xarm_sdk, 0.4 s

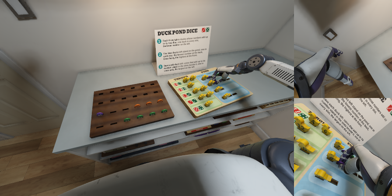R 491 -593 843, 1 0 -100, 99 14 1, 5, tips 15 35 124, 24 56 125, 7 55 125, -10 43 56, -22 42 51. L 607 380 1218, 0 0 -100, -100 0 0, 96, tips 15 12 123, 21 -106 124, 4 -106 125, -13 -107 122, -28 -104 102. Base. Head -15 51. Camera 123 -19 1286, 61 -16 -78, -25 -97 0
right.set_servo_cartesian([491.3, -592.7, 842.8, 179.4, 0.0, 98.1])
right.set_gripper_position(46)
right.move_thumb(15.1, 35.5, 124.3)
right.move_index(23.6, 55.9, 125.2)
right.move_middle(6.9, 55.4, 125.3)
right.move_ring(-10.1, 42.5, 56.0)
right.move_little(-22.0, 42.1, 50.9)
left.set_servo_cartesian([606.8, 380.4, 1217.8, 180.0, 0.0, -90.0])
left.set_gripper_position(850)
left.move_thumb(15.1, 12.0, 123.1)
left.move_index(21.1, -105.7, 124.2)
left.move_middle(4.0, -106.2, 125.3)
left.move_ring(-12.5, -106.9, 121.5)
left.move_little(-28.1, -104.4, 102.2)
base.move(0.0, 0.0, 0.0)
head.move(-14.6, 51.2)

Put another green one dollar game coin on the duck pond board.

right.set_servo_cartesian([489.0, -582.8, 885.0, 179.3, 0.0, 98.0])
right.set_gripper_position(266)
right.move_thumb(15.0, 24.1, 124.2)
right.move_index(23.6, 68.9, 125.2)
right.move_middle(6.9, 70.4, 125.3)
right.move_ring(-10.0, 40.4, 64.1)
right.move_little(-22.0, 40.6, 55.0)
base.move(0.0, -0.2, 0.0)
